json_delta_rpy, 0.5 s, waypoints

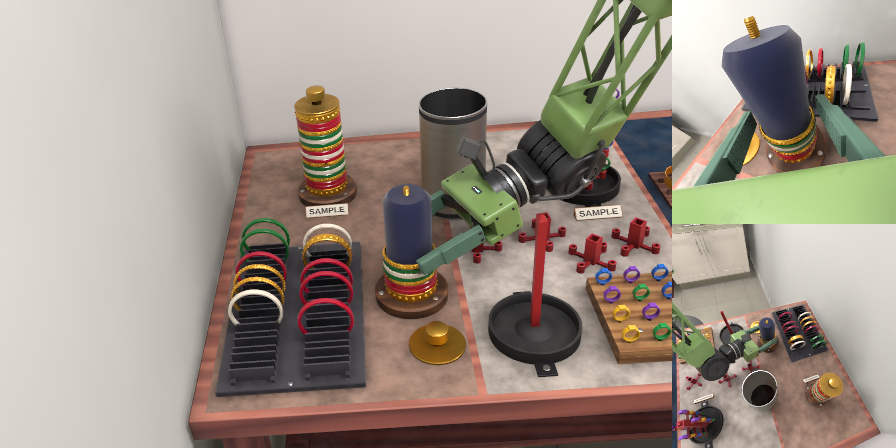R 926 -43 934, 46 85 -28, 88 -47 0, 79. Base. Camera 464 584 1515, 56 -60 -57, -77 -63 -10

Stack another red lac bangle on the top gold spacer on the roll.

{"arm": {"position": {"x": -0.3, "y": 0.6, "z": 39.9}, "rotation": {"roll": -4.6, "pitch": -0.1, "yaw": 2.5}}, "base": {"forward": 0.1, "left": 0.1, "turn_left": 0.0}}
